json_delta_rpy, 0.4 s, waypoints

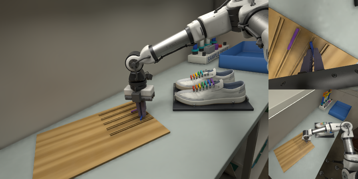R 719 -100 831, 1 0 -100, -90 -45 -1, 6. Base. Camera 261 297 1212, 71 -58 -40, -67 -72 -14

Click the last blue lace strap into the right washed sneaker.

{"arm": {"position": {"x": -0.1, "y": -0.5, "z": 10.7}, "grip": 0.00}, "base": {"forward": -0.1, "left": -0.1, "turn_left": 0.0}}
